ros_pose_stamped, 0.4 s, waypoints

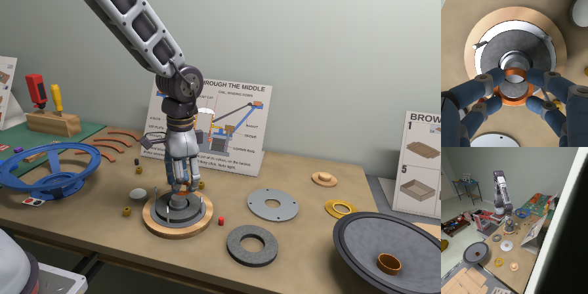R 644 -228 96, -1 0 -100, 76 65 -1, 22, tips 21 -17 144, 18 21 146, -18 21 146, -18 -24 146. Base. Camera 108 -455 488, 87 21 -45, 26 -96 5
pose: {position: {x: 0.6442, y: -0.2279, z: 0.0959}, orientation: {x: -0.421, y: -0.907, z: 0.002, w: 0.002}}
gripper: {position: 0.0222}
thumb: {thumb_x: 0.0207, thumb_y: -0.0173, thumb_z: 0.1442}
index: {index_x: 0.0184, index_y: 0.0209, index_z: 0.1456}
middle: {middle_x: -0.0184, middle_y: 0.0212, middle_z: 0.1456}
ring: {ring_x: -0.0184, ring_y: -0.0236, ring_z: 0.1462}
base: {forward: 0.0000, left: 0.0000, turn_left: 0.000}

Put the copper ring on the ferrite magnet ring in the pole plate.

pose: {position: {x: 0.6398, y: -0.2204, z: 0.0803}, orientation: {x: -0.421, y: -0.907, z: 0.000, w: 0.004}}
gripper: {position: 0.0075}
thumb: {thumb_x: 0.0185, thumb_y: 0.0094, thumb_z: 0.1295}
index: {index_x: 0.0184, index_y: -0.0221, index_z: 0.1187}
middle: {middle_x: -0.0184, middle_y: -0.0219, middle_z: 0.1187}
ring: {ring_x: -0.0184, ring_y: 0.0222, ring_z: 0.1186}
base: {forward: 0.0000, left: 0.0001, turn_left: 0.000}
